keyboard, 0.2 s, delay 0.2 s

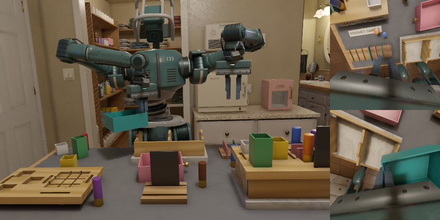R -93 193 940, 1 100 0, -86 1 -51, 3. L 232 117 839, 0 100 0, -91 0 42, 20. Base. Camera 365, -1 18 98, 100 4 0

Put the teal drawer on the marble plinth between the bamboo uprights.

R> d9 w9 q8 x2
